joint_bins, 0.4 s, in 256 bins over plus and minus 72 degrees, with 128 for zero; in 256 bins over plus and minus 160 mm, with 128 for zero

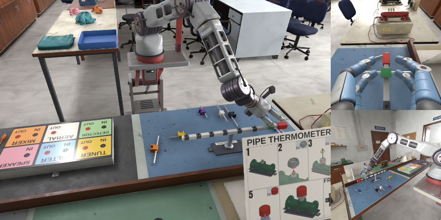R joints -20 61 74 -110 -52 149, 845 426 101, -2 78 -62, 100 2 -1, 42, tips 18 -29 147, 18 29 146, -18 29 146, -18 -29 146. Torso joints 538. Base. Camera 1507 -142 681, -80 14 -59, 18 98 0

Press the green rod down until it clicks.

127 131 126 129 129 127 85 128 128 128 128 128 128 128 128 128 128 128 128 128 128 128 128
